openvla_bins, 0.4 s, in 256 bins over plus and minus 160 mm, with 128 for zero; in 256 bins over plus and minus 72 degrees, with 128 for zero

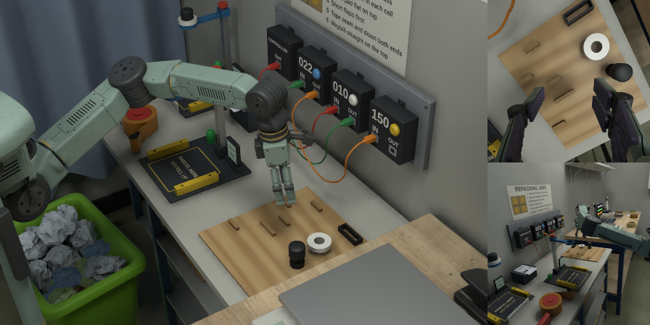R 95 56 1626, 19 79 58, -3 60 -80, 66. Camera 1165, -6 -80 -60

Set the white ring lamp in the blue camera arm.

174 178 116 126 96 101 141
